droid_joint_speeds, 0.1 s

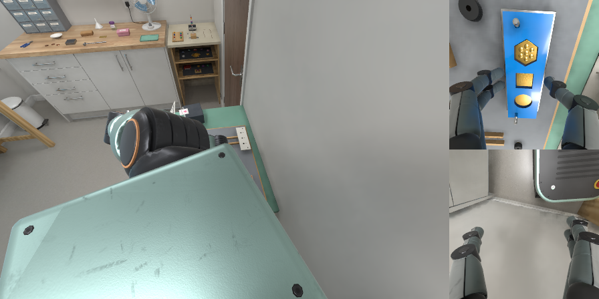R joints -6 2 32 0 -24 -88, 184 -266 628, 3 -4 -100, 2 100 -4, 126, tips 0 -75 146, 12 74 147, -12 74 147. L joints -40 53 109 43 -63 0, 239 434 915, 1 0 -100, -95 30 -1, 63, tips 0 41 145, 12 -39 146, -12 -40 147. Torso joints 930. Base. Head 65 54. Camera 82 68 1682, 25 53 -81, 90 -43 0

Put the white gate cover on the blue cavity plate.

[0.00, 0.00, 0.00, 0.00, 0.00, 0.00, 0.00, 0.000, 0.000, 0.000, 0.000, 0.000, 0.000, 0.000, 0.000, 0.000, -0.15, 0.37, 0.18, 0.18, 0.10, 0.27, 0.50, 0.000, 0.000, 0.000, 0.000, 0.000, 0.000, 0.000, 0.000, 0.000, 0.000, 0.000, 0.000, 0.00, 0.00, 0.00]
